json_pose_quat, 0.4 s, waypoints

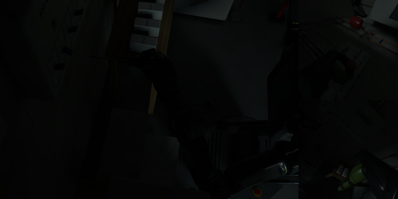R 405 -133 1300, 0 0 -100, 100 0 0, 96, tips 15 -12 123, 21 106 124, 4 106 125, -13 107 122, -28 104 102. L 580 127 1179, 72 -54 -44, -10 55 -83, 27, tips 13 -25 124, 23 -67 125, 6 -67 125, -10 -43 56, -22 -42 51. Camera 542 636 1931, 1 -47 -88, -99 -15 7
{"right": {"position": [0.405, -0.133, 1.300], "rotation": [0.000, -0.707, -0.707, 0.001], "gripper": 0.096, "thumb": [0.015, -0.012, 0.123], "index": [0.021, 0.106, 0.124], "middle": [0.004, 0.106, 0.125], "ring": [-0.013, 0.107, 0.122], "little": [-0.028, 0.104, 0.102]}, "left": {"position": [0.580, 0.127, 1.179], "rotation": [0.323, -0.224, 0.820, -0.417], "gripper": 0.027, "thumb": [0.013, -0.025, 0.124], "index": [0.023, -0.067, 0.125], "middle": [0.006, -0.067, 0.125], "ring": [-0.010, -0.043, 0.056], "little": [-0.022, -0.042, 0.051]}}

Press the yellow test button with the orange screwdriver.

{"right": {"rotation": [0.001, -0.707, -0.707, 0.002]}, "left": {"position": [0.575, 0.090, 1.084], "rotation": [0.335, -0.233, 0.868, -0.282], "gripper": 0.012, "thumb": [0.016, -0.042, 0.120], "index": [0.023, -0.059, 0.123], "middle": [0.006, -0.060, 0.122], "ring": [-0.011, -0.043, 0.056]}}
